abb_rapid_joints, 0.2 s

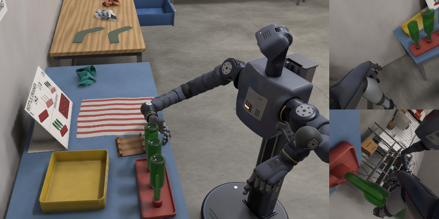R joints 26 44 -27 93 -46 59 10, 556 -135 167, 73 69 -1, -69 73 0, 76, tips 15 1 124, 21 92 125, 4 92 125, -13 93 122, -27 94 107. L joints 70 87 -38 115 92 -85 18, 439 400 333, 0 0 -100, -98 17 0, 72, tips 15 12 123, 15 -105 124, 6 -44 75, -10 -40 66, -21 -39 60. Torso joints 664. Base. Camera 1077 889 1163, -40 -71 -58, -88 47 2
T_ROB_R: MoveAbsJ [26.0,43.6,-27.0,93.4,-46.2,58.8,10.1], vmax, fine, tool0;
T_ROB_R: g_MoveTo 75.9;
T_ROB_R: Set_thumb [15.2,1.1,124.4];
T_ROB_R: Set_index [21.0,91.8,125.4];
T_ROB_R: Set_middle [4.2,92.2,125.4];
T_ROB_R: Set_ring [-12.6,92.9,121.9];
T_ROB_R: Set_little [-27.4,94.3,107.3];
T_ROB_L: MoveAbsJ [70.5,87.5,-37.6,115.2,91.7,-84.9,18.3], vmax, fine, tool0;
T_ROB_L: g_MoveTo 71.6;
T_ROB_L: Set_thumb [15.0,12.1,123.0];
T_ROB_L: Set_index [15.1,-105.3,123.6];
T_ROB_L: Set_middle [6.0,-43.7,74.7];
T_ROB_L: Set_ring [-9.9,-40.1,66.0];
T_ROB_L: Set_little [-21.5,-39.3,60.0];
Set_torso [663.8];
Set_base [0.0,0.0,0.0];

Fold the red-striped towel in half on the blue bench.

T_ROB_R: MoveAbsJ [21.6,47.3,-23.9,96.8,-43.6,59.5,9.1], vmax, fine, tool0;
T_ROB_R: g_MoveTo 76.1;
T_ROB_R: Set_thumb [15.3,1.2,124.4];
T_ROB_R: Set_index [20.9,92.0,125.4];
T_ROB_R: Set_middle [4.3,92.4,125.5];
T_ROB_R: Set_ring [-12.7,93.1,121.9];
T_ROB_R: Set_little [-27.5,95.2,106.6];
T_ROB_L: Set_thumb [15.1,11.9,123.5];
T_ROB_L: Set_index [14.9,-105.1,124.3];
T_ROB_L: Set_middle [5.8,-43.7,75.4];
T_ROB_L: Set_ring [-10.2,-40.4,66.8];
T_ROB_L: Set_little [-20.9,-39.2,60.6];
